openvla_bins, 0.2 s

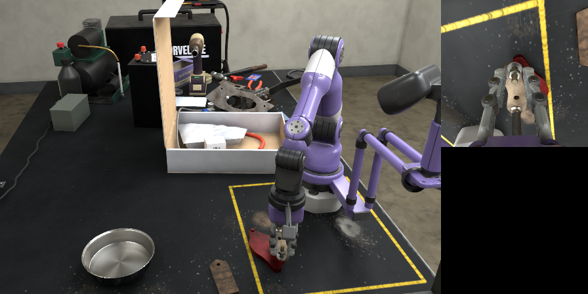R 126 205 856, 0 88 48, -100 -2 4, 21. Camera 658, 0 -88 -48

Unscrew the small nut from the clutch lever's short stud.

128 128 128 128 148 139 32
